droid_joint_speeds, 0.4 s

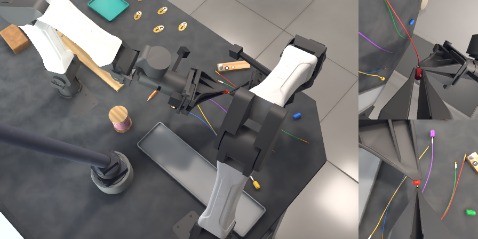R joints 17 27 85 81 56 71, 342 -78 120, -33 48 -81, 84 55 -2, 2. L joints 59 -2 143 -31 92 -77, 325 -48 121, 51 -78 -35, 37 -17 91, 10. Camera -44 -473 1073, 22 40 -89, 77 -64 -9

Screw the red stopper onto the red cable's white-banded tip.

[0.00, 0.00, 0.00, 0.00, 0.00, 0.00, 1.00, -0.01, 0.12, 0.21, -0.34, 0.00, -1.57, 0.89]
